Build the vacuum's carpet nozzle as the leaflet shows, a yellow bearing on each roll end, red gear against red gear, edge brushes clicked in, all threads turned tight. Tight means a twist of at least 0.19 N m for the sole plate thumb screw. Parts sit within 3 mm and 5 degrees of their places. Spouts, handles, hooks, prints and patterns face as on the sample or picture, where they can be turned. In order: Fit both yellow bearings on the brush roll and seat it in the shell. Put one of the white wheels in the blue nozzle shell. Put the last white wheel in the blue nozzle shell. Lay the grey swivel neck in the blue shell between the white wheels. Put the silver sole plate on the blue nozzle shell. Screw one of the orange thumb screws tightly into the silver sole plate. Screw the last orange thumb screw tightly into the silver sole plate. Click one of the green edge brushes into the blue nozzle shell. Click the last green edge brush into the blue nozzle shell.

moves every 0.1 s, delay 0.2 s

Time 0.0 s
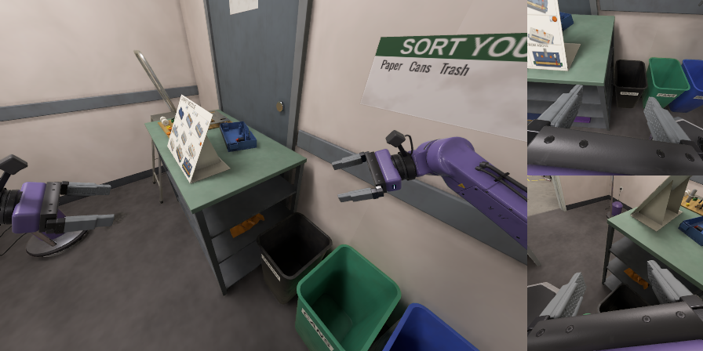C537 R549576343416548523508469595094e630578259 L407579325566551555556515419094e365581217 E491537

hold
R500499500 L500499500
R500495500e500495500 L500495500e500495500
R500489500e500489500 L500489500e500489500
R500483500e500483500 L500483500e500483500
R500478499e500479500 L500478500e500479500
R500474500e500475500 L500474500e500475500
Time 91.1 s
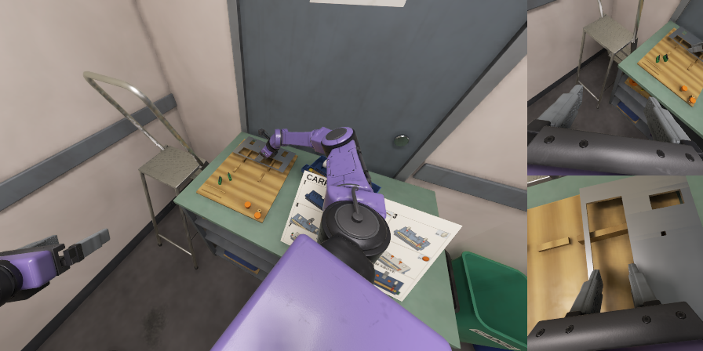C549 R494669428452583528550500587041e557583348 L398598288489567573599500514094e394541166 E451549

R550483491505490498500
R558486489506489498500
R562488488506489498500
R562488486506489498500
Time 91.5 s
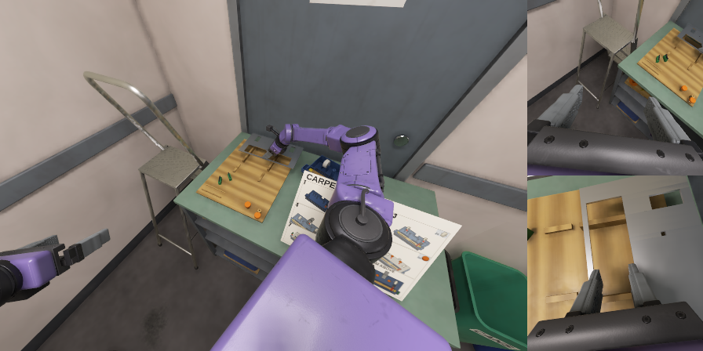C549 R506661426451583527542495591041e569579344 L398598288489567573599500514094e394541166 E451549

R561487484506490499500
R558486481506493500500
R556486476506496502500e539496461
R552486470505501503500e539495454
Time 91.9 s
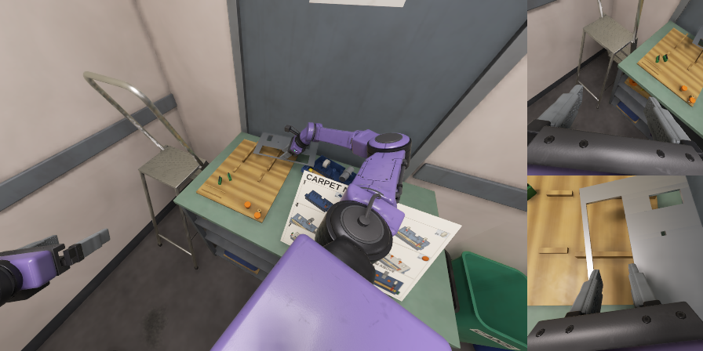C549 R528657421449582526529488595041e583579334 L398598288489567573599500514094e394541166 E451549

R550486465504505504500e537493451
R548488463501509504500
R549492462498512504500
R550497462495515503500
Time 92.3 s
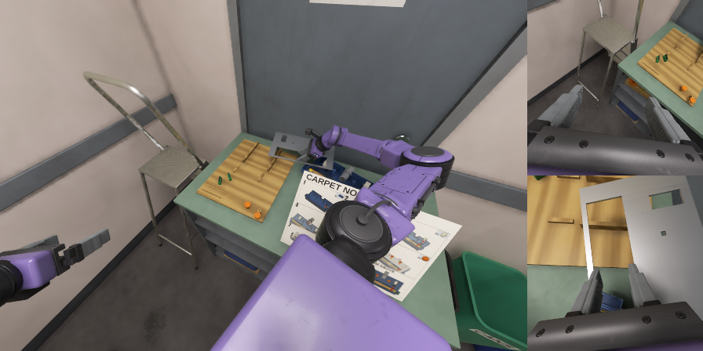C549 R547653411447579531529483594041e597577319 L398598288489567573599500514094e394541166 E451549

R552501464493517502500e516489457
R553503465492518500500e512485461
R552505466491519500500e509486465
R548505469492518500500e506486470
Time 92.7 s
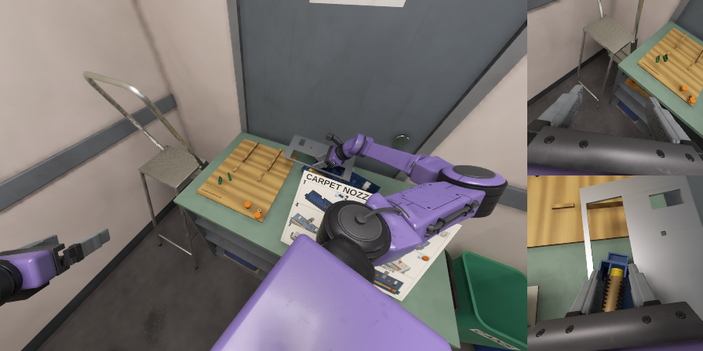C549 R565651398449578536545488588041e606575301 L398598288489567573599500514094e394541166 E451549

R542506473493516500500e504490475
R532505479495512500500e502492483
R521504486497508500500e501496488
R512503492498505500500e501499493
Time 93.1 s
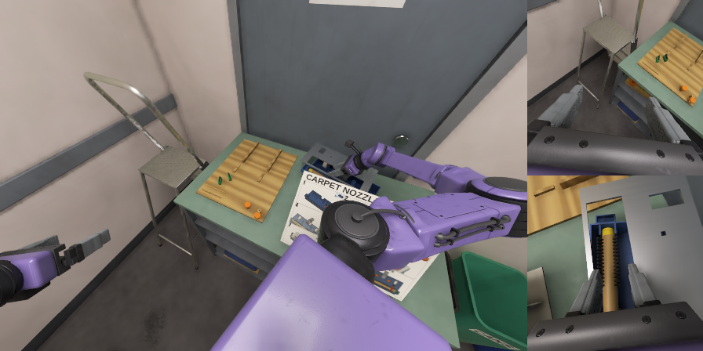C549 R583653386457582538564497577041e608570290 L398598288489567573599500514094e394541167 E451549

Re501501496
hold
hold
hold
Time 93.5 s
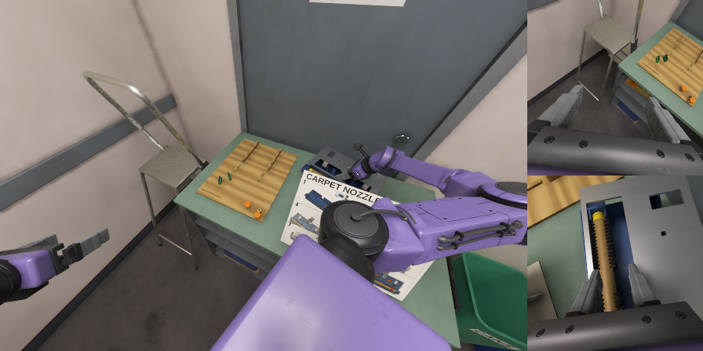C549 R588655382460583539570501571041e609570287 L398598288489567573599500514094e394541166 E451549

hold
R498501498
R497503496
R494508492501499499500
R492511490
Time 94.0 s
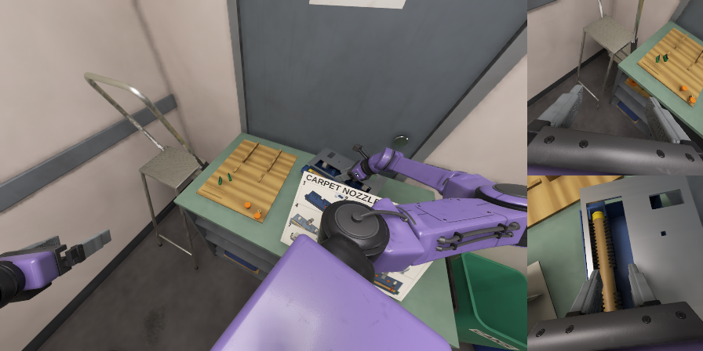C549 R588656382460583539570501571041e609571287 L398599288489567573599500514094e394541167 E451549

R492514491
R493515493
R497516496
R498515497
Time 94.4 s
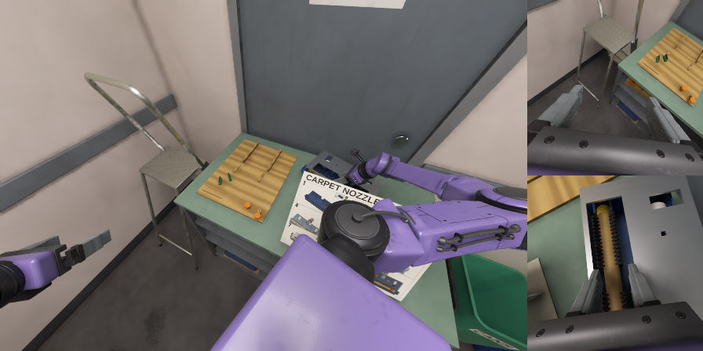C549 R586660380460583539569500572041e609572286 L398599288489567573599500514094e394541167 E451549

R500511499
R500507500e500501503 Le501500500
hold
R500501499501500499500
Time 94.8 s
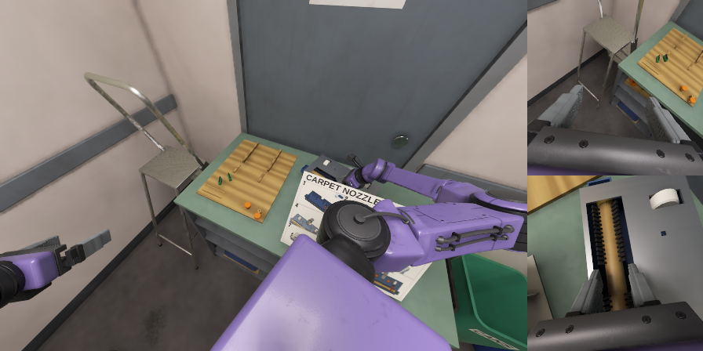C549 R585665378460583539569500572041e609575286 L398599288489567573599500514094e394541166 E451549

hold
hold
hold
R500500500500500500495
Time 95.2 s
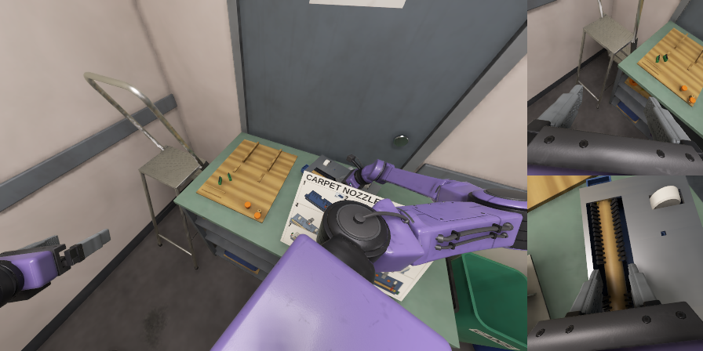C549 R585666379461583539569499572041e609574287 L398599288489567573599500514094e394540167 E451549

hold
hold
hold
R500499500
R500495500
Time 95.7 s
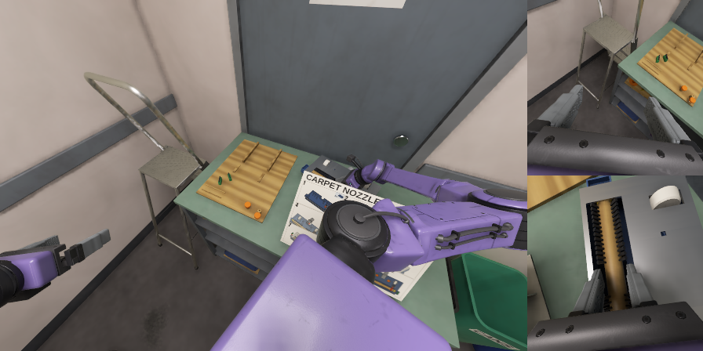C549 R585666379460583539570499572036e609574287 L398599288489567573599500514094e394540167 E451549

R500490500
R499483500
R496478500500499500500
R488478500498496501500
R478481501497492502500
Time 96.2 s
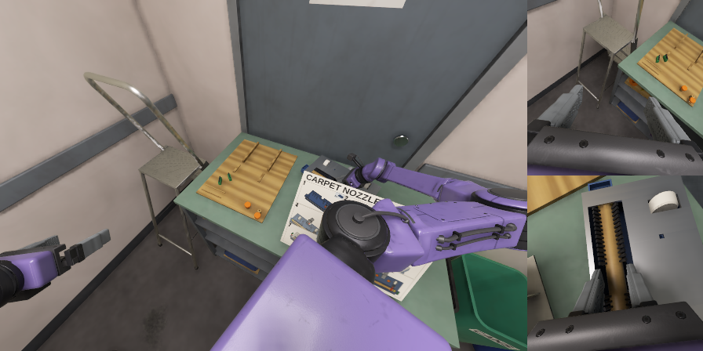C549 R585663379461583539569499572036e609572286 L398599288489567573599500514094e394540167 E451549

R465489503496488503500
R455497505495484504500e495500529
R447505505494482505500
R444509506493480506500
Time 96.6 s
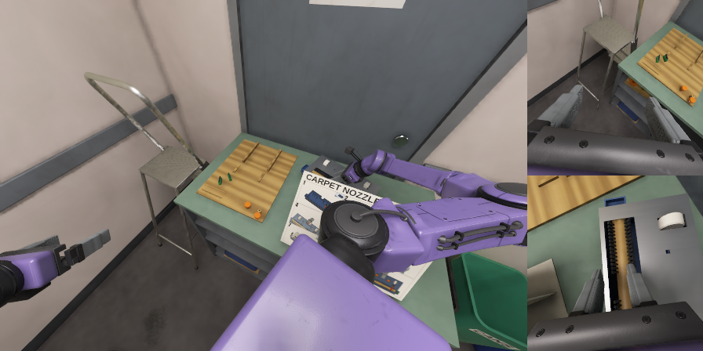C549 R578656379456583533563502577036e608569288 L398599288489567573599500514094e394540167 E451549

R442509505494480508500
R442509505495480509500
R442509505496480510500
R442509505496480510500e478515544
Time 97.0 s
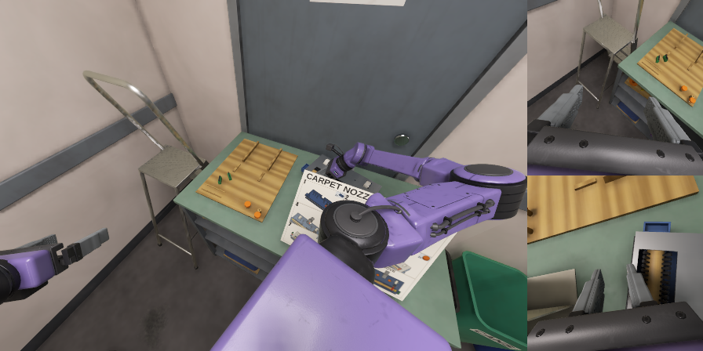C549 R559657381444582515543513589036e606572301 L398597288489567573599500514094e395540166 E451549

R442509506496481511500e473512547
R442508506497482512500e468510547
R442509506498483513500e463509547
R443507505498483514500
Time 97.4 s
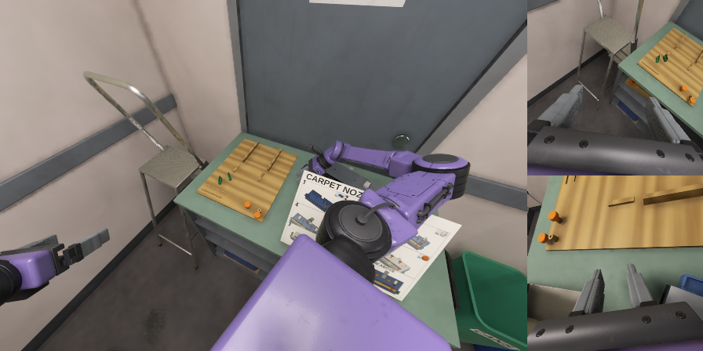C549 R538661383433574495517522596036e598578317 L398598288489567573599500514094e394540167 E451549

R447506502498484511500
R452504499499485506500
R458503494499487499500
R464501489499488493500
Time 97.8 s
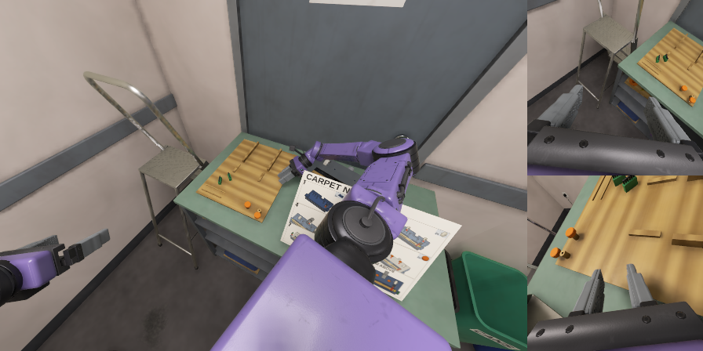C549 R517664385425562478493526596036e583580334 L398598288489567573599500514094e394540166 E451549

R470499485499489487500
R474497482499489483500
R476496481499489481500
R476496481498488481500
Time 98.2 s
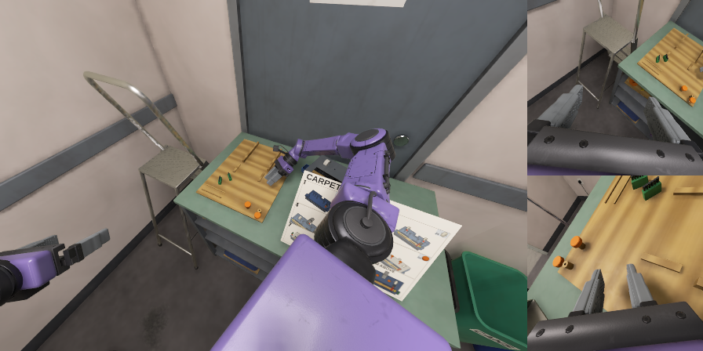C549 R503665382433566465479528594036e573579342 L398598288489567573599500514094e395540166 E451549

R476496481497488481500
R477496480497489481500
R480495479500491482500
R483494479504494483500
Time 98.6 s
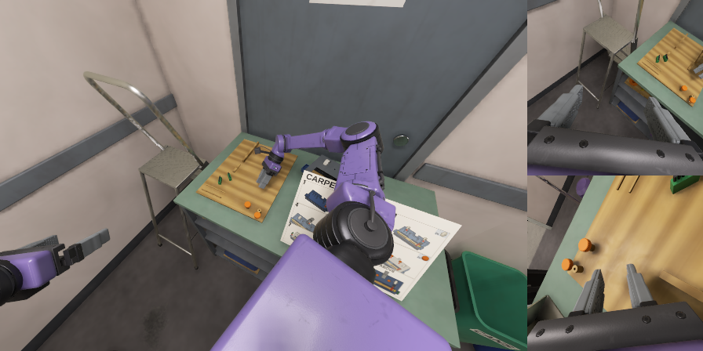C549 R494664375456578455473536589036e565576346 L398598288489567573599500514094e394540167 E451549

R487494479509497485500
R489494479513500487500
R491494479516503488500
R492494479518504489500
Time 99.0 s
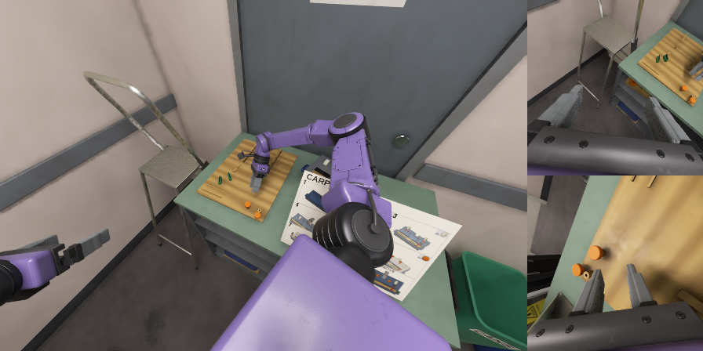C549 R488662367478586455474539588036e558572348 L398598288489567573599500514094e395540166 E451549

R493494479519505490500
R493494479519505490500
R493496480518505491500
R494500483516504492500
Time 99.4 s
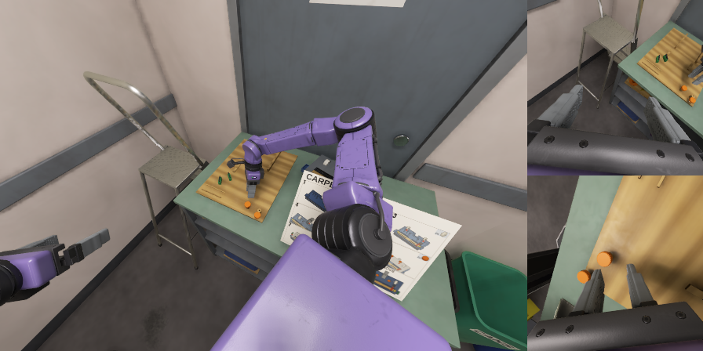C549 R485660360489596475482522596036e560567347 L398598288489567573599500514094e394540167 E451549

R496505487512503494500
R497508491509502495500
R499510495
R500510498502501499500
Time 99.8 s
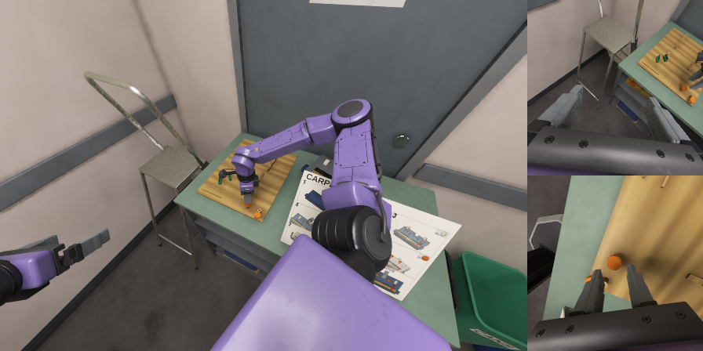C549 R483659354498600496488504599036e556563348 L398598288489567573599500514094e395540167 E451549

hold
hold
hold
R500503501500500500506
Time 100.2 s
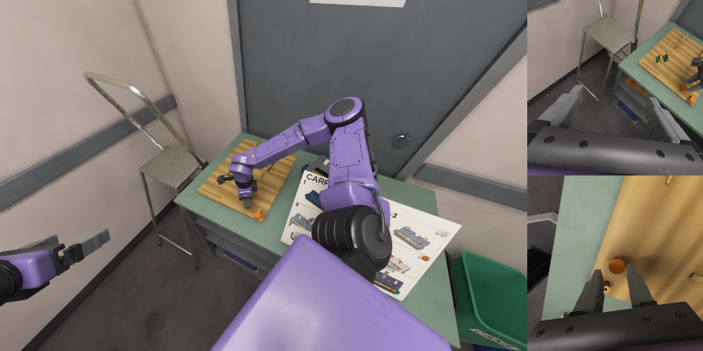C549 R482663352501600500490500599036e553563349 L398598288489567573599500514094e395540167 E451549

R500507501
R500513502
R499517502
R499516502
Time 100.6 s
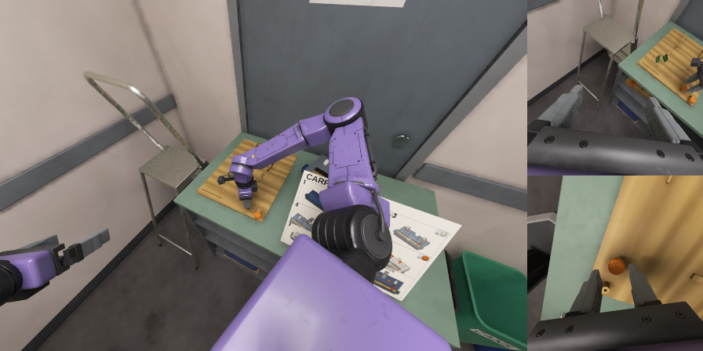C549 R482664353501600500490500600042e552563349 L398598288489567573599500514094e395540167 E451549

R499512501
R500506500
hold
hold
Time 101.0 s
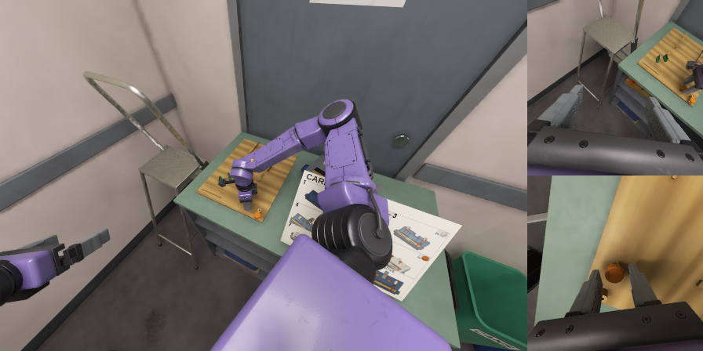C549 R482669353501600500490500600042e549565350 L398598288489567573599500514094e395540166 E451549

hold
hold
R500500500500500501460
R500500500500500501460
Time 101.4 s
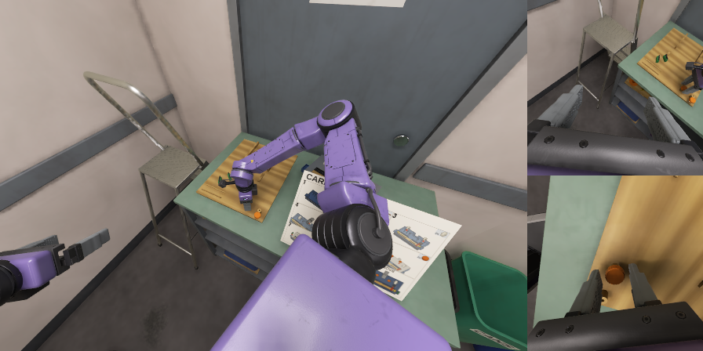C549 R482670353501600500490500599042e549565350 L398598288489567573599500514094e395540167 E451549

R500500500500500500467
hold
R500498500
R500494500
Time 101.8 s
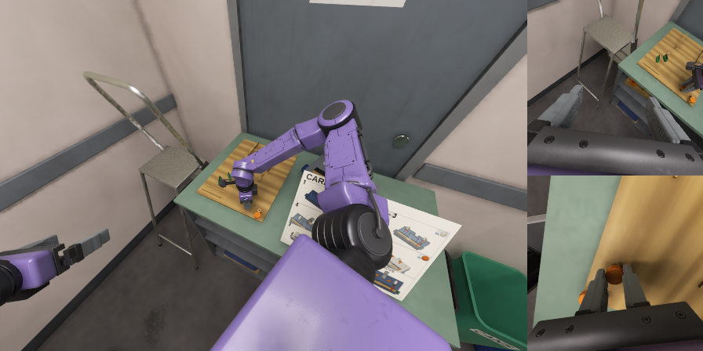C549 R482670353500600500490500599026e549565350 L398598288489567573599500514094e394540167 E451549

R500488503501500501500
R500484507501499502500
R499482518502498505500
R498484531503497508500
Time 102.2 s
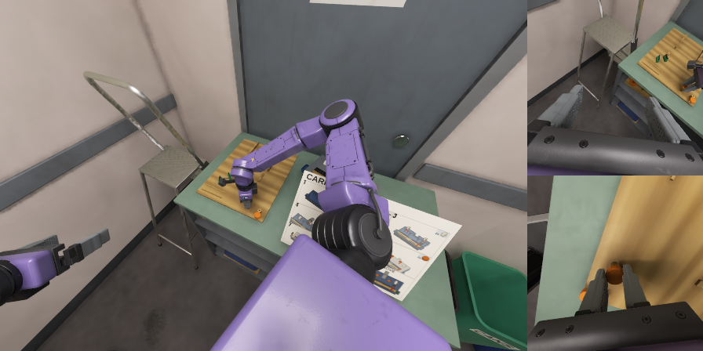C549 R482667354500600500490500599026e550564349 L398598288489567573599500514094e395540167 E451549

R497489544505497512500
R496495554506495515500
R495499562507495517500
R496502566508494518500
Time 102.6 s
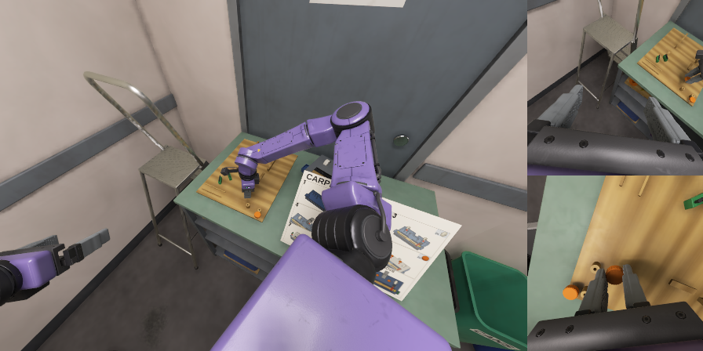C549 R481662365489599504487494599026e557565348 L398598288489567573599500514094e395540167 E451549

R495502568509494518500
R496502568510494518500
R495501568510494518500
R496501568510495519500
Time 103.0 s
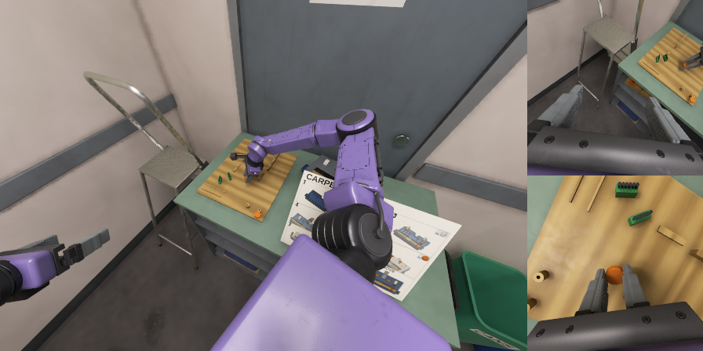C549 R480663388468594511482482597026e562569347 L398598288489567573599500514094e394540167 E451549

R499500565510495518500
R505499559510497516500
R515496549508498514500
R527492537506500512500
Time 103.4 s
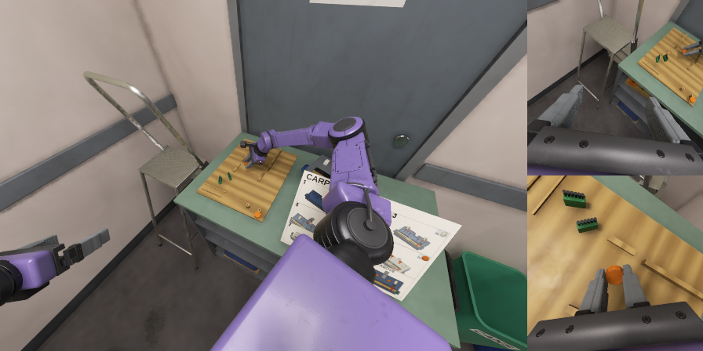C549 R479663412447583519481467592026e559575348 L398598288489567573599500514094e395540166 E451549

R540488524504502509500
R551484513503503507500
R558483506501504505500
R562482502500504504500
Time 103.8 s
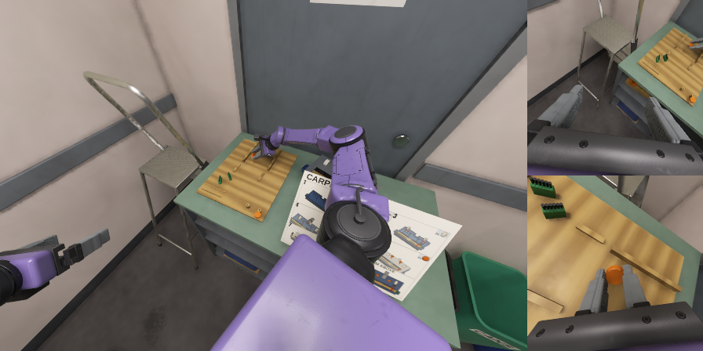C549 R489660425437574525486458590026e561581347 L398598288489567573599500514094e395540166 E451549

R562483500499504503500
R560485499499503501500
R559489496500501497500
R557492493500498493500
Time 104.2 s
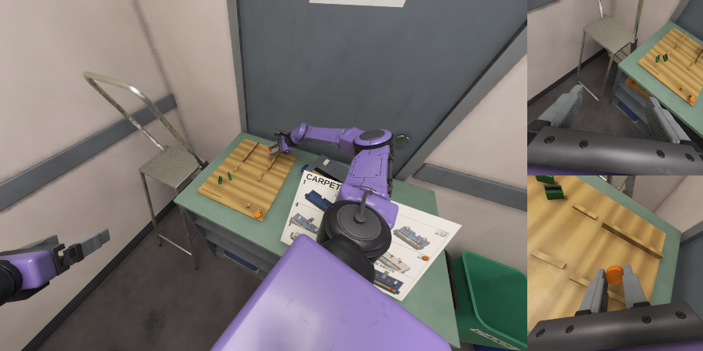C549 R511654426435570528493457590026e574580341 L398598288489567573599500514094e394540167 E451549

R555495488500495488500
R553498485500492484500
R552501483500491482500
R551502482499490481500
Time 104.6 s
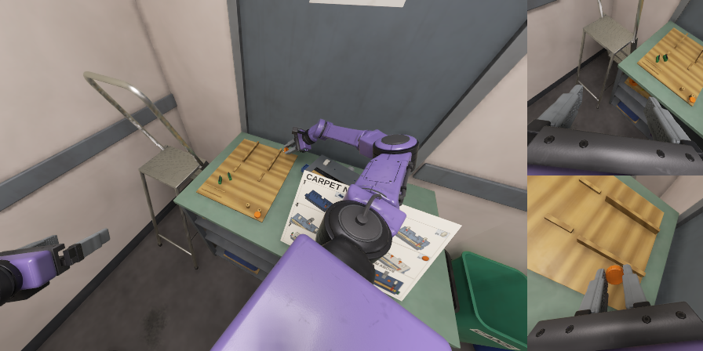C549 R532651423441576527486458590026e584578334 L398598288489567573599500514094e394540166 E451549

R551503481498489480500
R551502481498488480500e510492490
R551502481497487480500e508491491 Le499502500
R552502481497487481500e507491492
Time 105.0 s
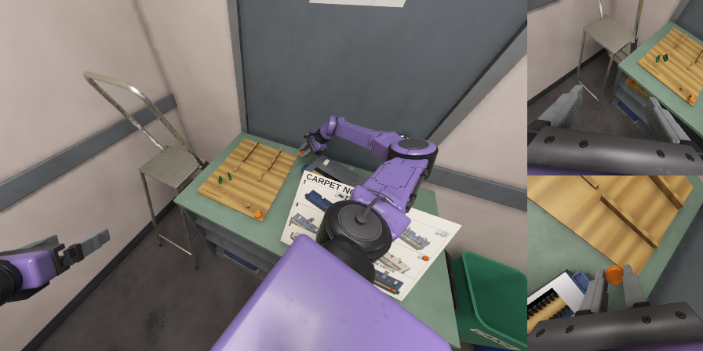C549 R550652416457588520466464587026e590577328 L398598288489567573599500514094e394540167 E451549

R552502480496487481500e506493492
R552501481495487481500e505492493
R551502481495488482500
R548503483495488483500
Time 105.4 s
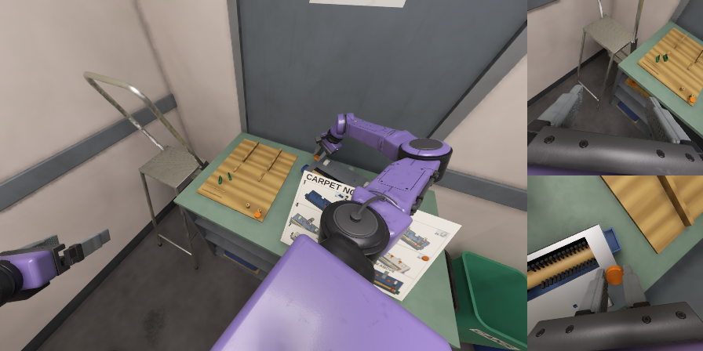C549 R569652409476596511446477581026e593574324 L398598288489567573599500514094e394541166 E451549

R542506484495489486500
R533507488495491488500
R522508492497494492500
R512508495498497495500
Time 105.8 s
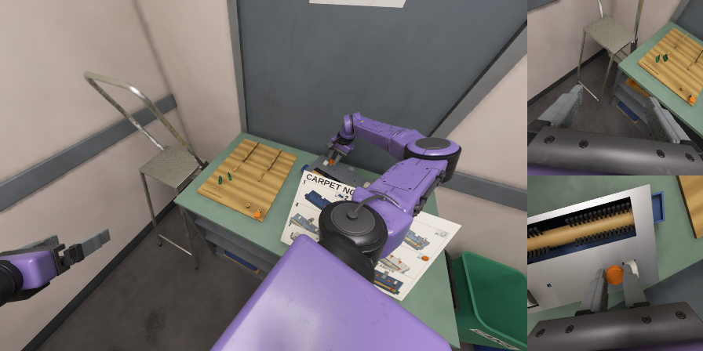C549 R586654403494600503432494573026e595572322 L398598288489567573599500514094e394541167 E451549

R505507498
R502504499
hold
hold
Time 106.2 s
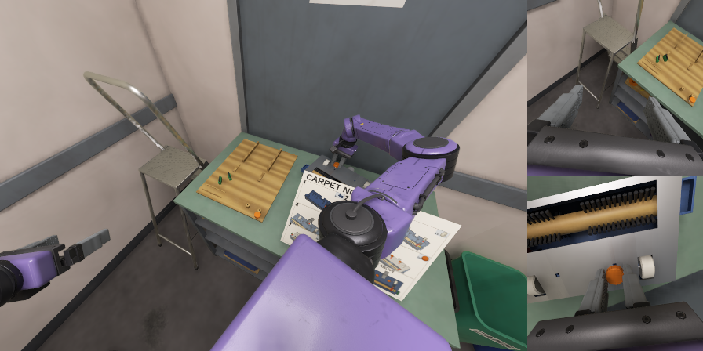C549 R590656401500600500429500570026e595572322 L398598288489567573599500514094e394541166 E451549

hold
hold
R499500500
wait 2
R499501499
R499504499
R500507499
R500510500
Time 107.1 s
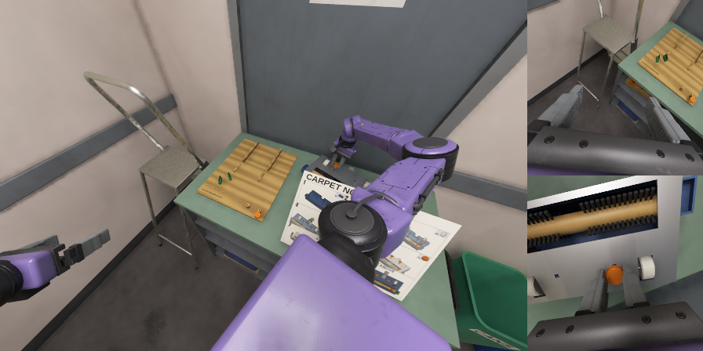C549 R590657401500600500429500570026e595572323 L398598288489567573599500514094e394541166 E451549

R500512500
R500512500
R500510500
R500506500
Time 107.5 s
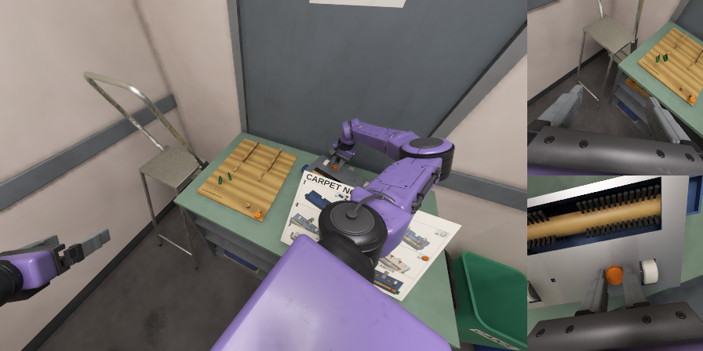C549 R590660401500600500429500570026e594573323 L398598288489567573599500514094e394541166 E451549

hold
hold
hold
R500503500500523500500
R500503500500546500500
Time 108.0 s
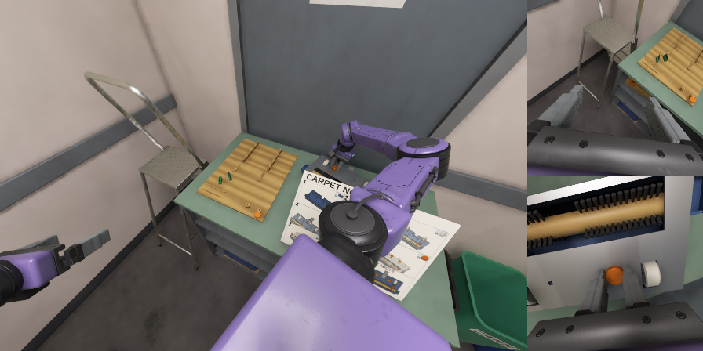C549 R590662401500600501429500570026e594574325 L398598288489567573599500514094e394541167 E451549

R500504500500563500500e498499501
R500504500500567501500
R500504500500568500500
R500504500500568500500
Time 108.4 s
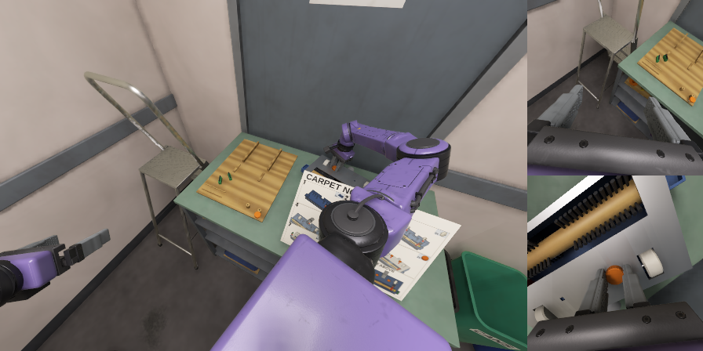C549 R590662402500600500465500594026e593574325 L398598288489567573599500514094e394541167 E451549

R500504500500568500500
R500504500500568500500
R500504500500568500500e499499499
R500504500501568500500e500498500
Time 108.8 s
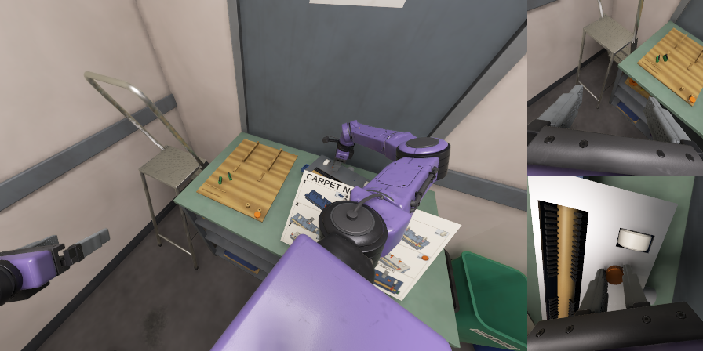C549 R590662402500600500546500589026e593574325 L398598288489567574599500514094e394541167 E451549

R500504500501568500500
R500504500500568500500
R500504500500568500500
R500504500500568500500
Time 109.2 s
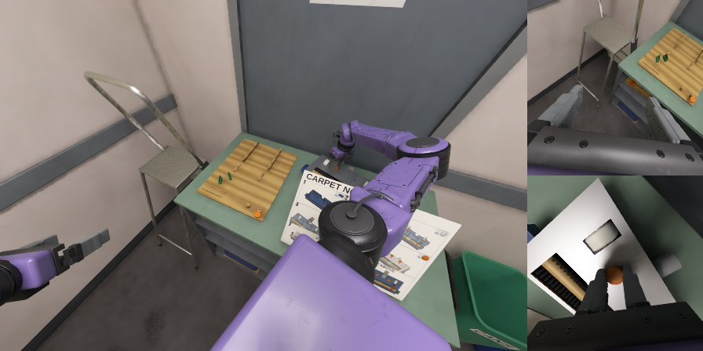C549 R590662402500600501597500525026e594573325 L398598288489567573599500514094e394541167 E451549

R500504500500568500500
R500504500500568501500e499499500
R500504500500568501500
R500504500500568501500
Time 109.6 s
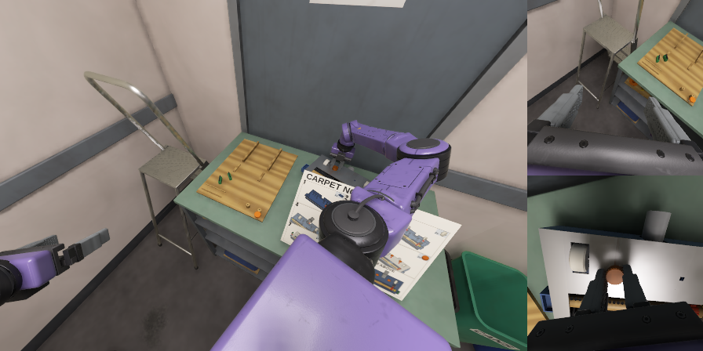C549 R590662402501600500584500445026e594574324 L398598288489567574599500514094e394541167 E451549

R500504500500568500500
R500504500500568500500
R500504500500568501500
R500504500501568500500e499499499
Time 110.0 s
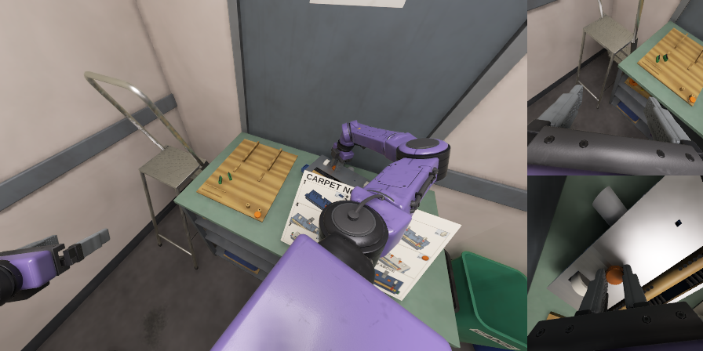C549 R590662402501600500515500401026e594574325 L398598288489567574599500514094e394541167 E451549

R500504500501567500500
R500504500500567500500
R500504500500568500500
R500504500500564500500
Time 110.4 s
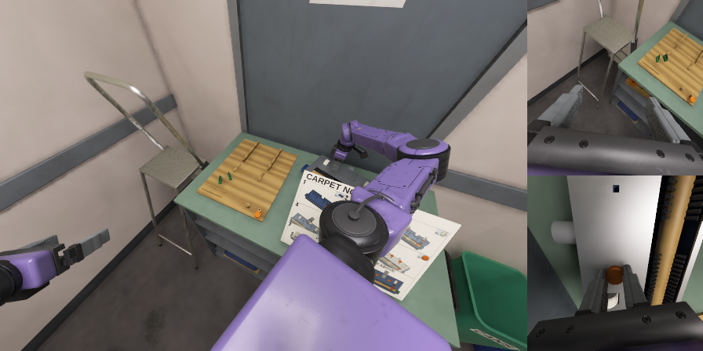C549 R590662402500600500437500422026e594574324 L398598288489567573599500514094e394541167 E451549

R500504500500545500500
hold
R500504500500507500500
hold
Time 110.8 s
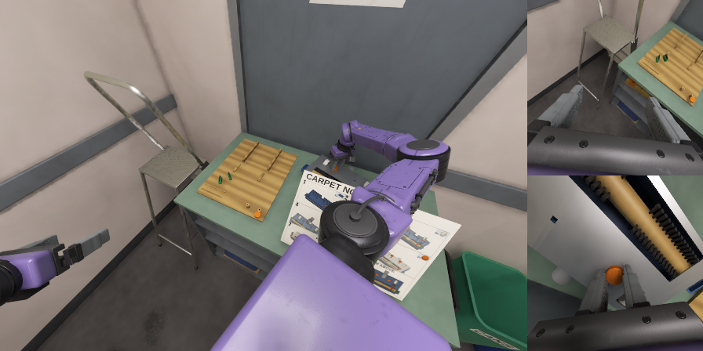C549 R590662402500600500401500486026e594575324 L398598288489567573599500514094e394541167 E451549

hold
R500503500500478500510
R500503500500455500509e499498500
R500502500500438500500
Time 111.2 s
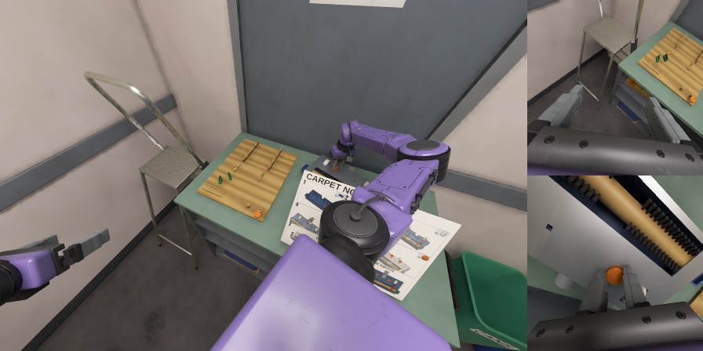C549 R590662402500600500400500492026e594575324 L398598288489567574599500514094e394541167 E451549

R500499500500435500500
R500498499500435500500
R500498499500435500500
R500499500500435500500e499497501 Le500501500
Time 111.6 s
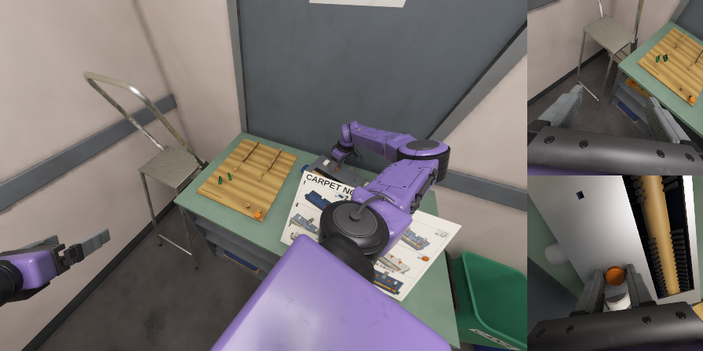C549 R590663401500600500424500435035e594575324 L398598288489567573599500514094e394541166 E451549

R500500500500435500500
R500501500500435500500
R499500500500435500500
R500500500500435500500
